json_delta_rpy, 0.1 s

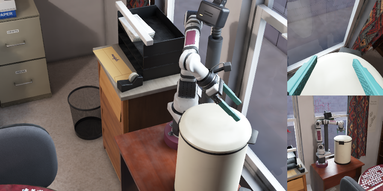R -17 323 315, -60 41 -69, 56 83 1, 80. Camera 696 1220 1224, -30 -73 -61, -93 37 1

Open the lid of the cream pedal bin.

{"arm": {"position": {"x": -7.8, "y": 3.2, "z": -3.2}, "rotation": {"roll": 0.3, "pitch": 0.9, "yaw": 5.0}}}
